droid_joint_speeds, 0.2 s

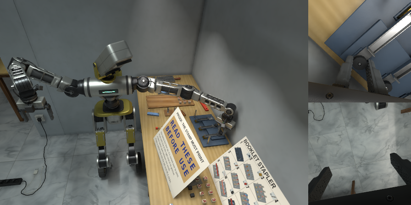R joints 3 124 20 112 130 -96 29, 317 -340 324, 0 0 -100, 0 100 0, 110. L joints 56 77 -51 32 82 -87 78, 301 736 56, 0 0 -100, -81 -58 0, 25. Torso joints 366. Base. Camera 1097 106 1009, -77 14 -63, 16 99 4

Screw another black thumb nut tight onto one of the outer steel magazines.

[-0.01, 0.01, 0.01, 0.00, 0.00, 0.00, 0.00, 0.00, -0.01, -0.01, 0.01, -0.01, -0.02, 0.01, 0.15, 0.83, 0.000, 0.000, 0.000, 0.00]
